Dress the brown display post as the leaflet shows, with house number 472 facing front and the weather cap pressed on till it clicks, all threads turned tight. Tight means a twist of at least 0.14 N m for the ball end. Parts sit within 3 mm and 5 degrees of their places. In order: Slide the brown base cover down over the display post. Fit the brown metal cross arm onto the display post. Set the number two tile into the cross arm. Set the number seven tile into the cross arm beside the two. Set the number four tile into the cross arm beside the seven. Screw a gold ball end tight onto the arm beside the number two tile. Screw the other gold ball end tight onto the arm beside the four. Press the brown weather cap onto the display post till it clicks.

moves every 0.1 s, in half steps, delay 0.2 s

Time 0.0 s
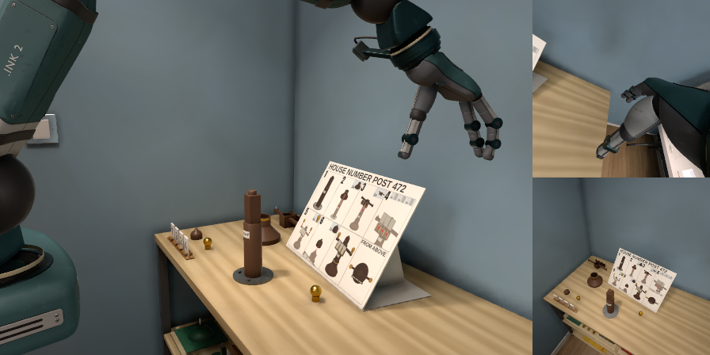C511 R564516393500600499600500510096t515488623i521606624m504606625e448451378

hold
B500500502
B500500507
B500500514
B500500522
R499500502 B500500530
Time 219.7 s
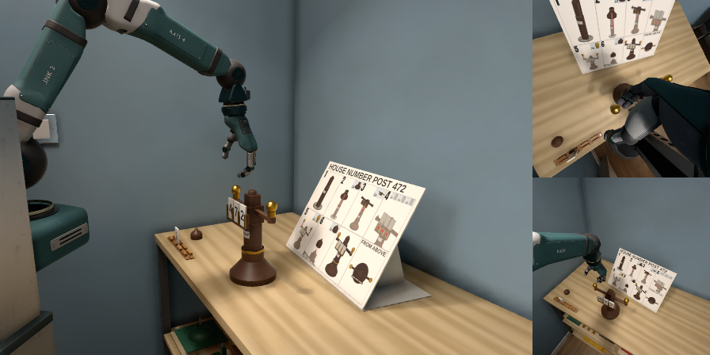C511 R477540521459582540570557457056t515511624i524582625m506584625e408450462

R439584590506416470500
R436594591506420470500
R433598592506422470500
R430600590505424467500
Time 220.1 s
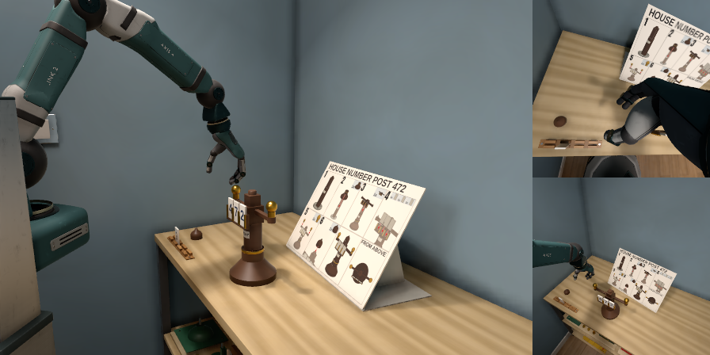C511 R465553537459589518591540511056t515511624i524582625m506583626e405451467

R428600590506424465500
R429598588506426465500
R430600586506430465500
R433602579506436465500
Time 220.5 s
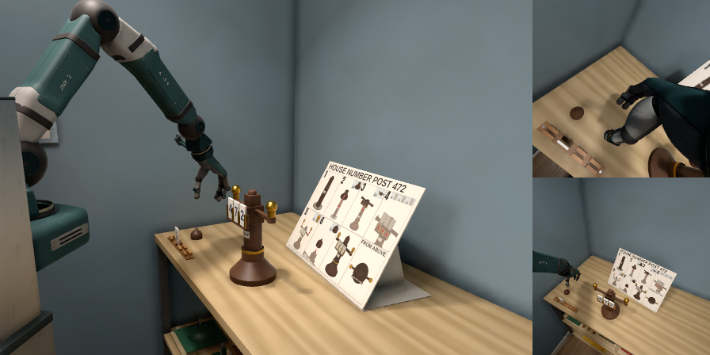C511 R452574555476597501577518561056t515511624i524582625m506583626e406457480

R446594561505450471500
R466578534504472482500
R484552515503490493500
R494526504
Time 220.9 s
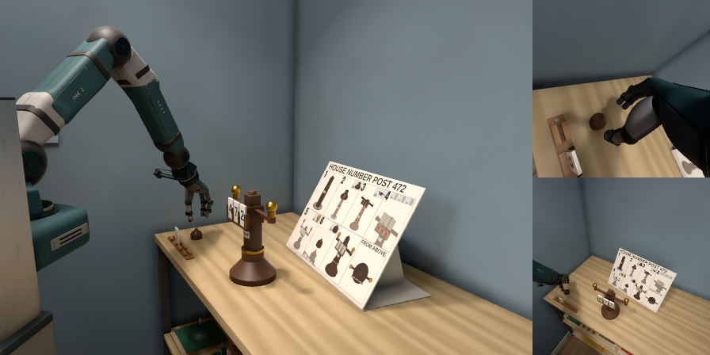C511 R442593569499600498548502588056t515511624i524582625m506583626e407468495

hold
hold
hold
hold
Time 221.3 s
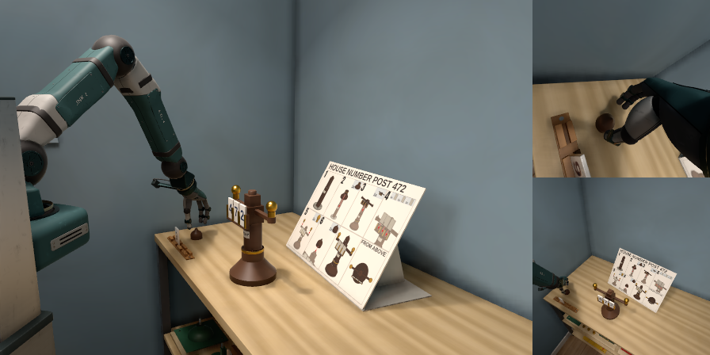C511 R441598570500600500546500589056t515511624i524582625m506583626e408472499

R498520499
R498540499
R500548500
R500542500
R501526498
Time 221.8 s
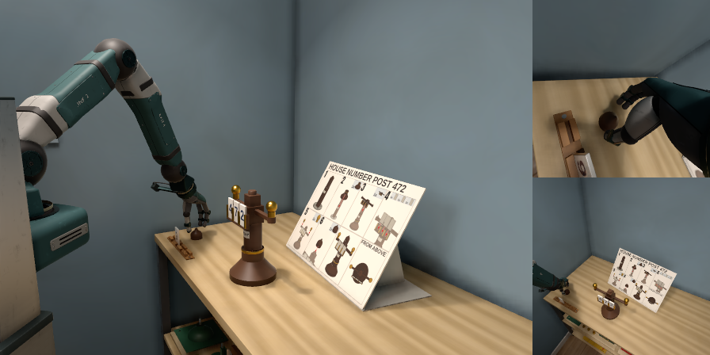C511 R440601569500600499547501588056t515511624i524582625m506583626e409475501

hold
hold
hold
Rt500505500i500495500m500495500
